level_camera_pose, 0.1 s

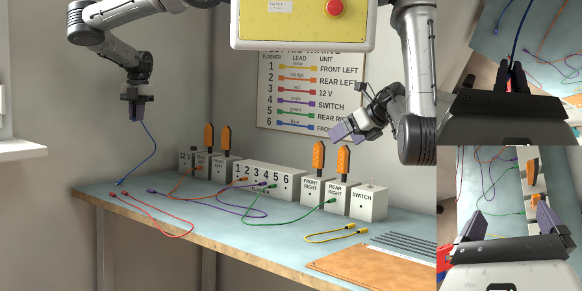R 344 229 1538, -60 61 52, 71 12 69, 94. L -256 230 1866, -2 100 -5, 96 1 -29, 11. Base. Camera 456, 0 17 99, 100 -2 0
R586557634440561552571512569094 L436558717498600495596501471011 B500500500

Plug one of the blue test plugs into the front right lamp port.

L437544716498600495594500465000
